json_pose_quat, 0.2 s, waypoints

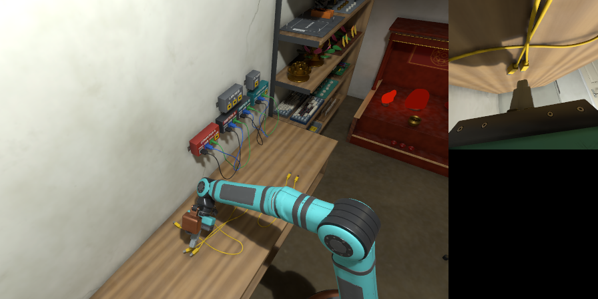R 695 191 53, -24 75 -62, -95 -31 0, 0. Camera 213 449 1037, 52 -51 -68, -73 -68 -6
{"arm": {"position": [0.695, 0.191, 0.053], "rotation": [0.257, -0.727, 0.530, 0.352], "gripper": 0.000}}

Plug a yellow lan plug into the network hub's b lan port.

{"arm": {"position": [0.698, 0.198, 0.042], "rotation": [0.233, -0.760, 0.482, 0.368]}}
